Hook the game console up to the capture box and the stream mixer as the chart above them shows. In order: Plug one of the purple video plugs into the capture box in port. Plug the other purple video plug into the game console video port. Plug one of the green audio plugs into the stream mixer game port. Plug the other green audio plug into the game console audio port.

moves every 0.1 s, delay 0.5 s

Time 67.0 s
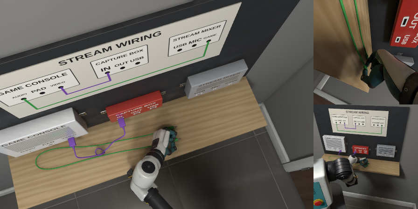C573 R516789305571568517476500597001t518534606i519557607m507544565r490542558l478541553e534747209

R489487489489483504500
R488487488491482504500
R488487488492481504500
R489488488494480505500
R489487489495479505500t501511495i501489494
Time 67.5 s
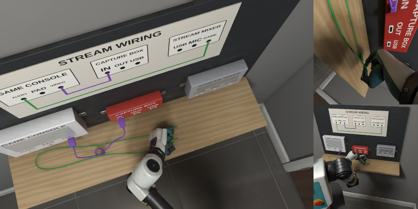C573 R512780303566573518461513591001t518534606i520557608m507545563r490543556l478542551e537748209

R489488488496479504500t501513493i501487492
R489488488497480504500t502515492i501486491
R489488488498480504500t502517490i499484489
R489488489499479504500t503519489i503482488
R489488489500479504500t502515491i503486491m500500499r500500499
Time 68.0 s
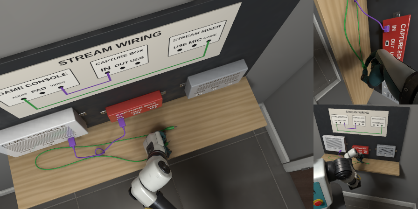C573 R506775298553581526433520572001t518534606i520556608m507545563r490543556l478542551e542749208

R489489488501479504500
R489488488502479504500t502517489i504484489
R489488488502479504500t502519488i504482488
R490488489503479504500t503521486i505481486
R490489489503479504500
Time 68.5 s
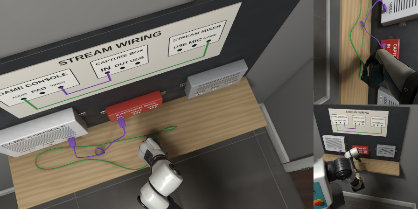C573 R500770293536585540411518542001t518534607i519556608m507545563r490543556l478542551e550750208

R489489489504479505500
R489489489504479505500
R489489489505480505500
R490489489505480504500
R489489489505480505500
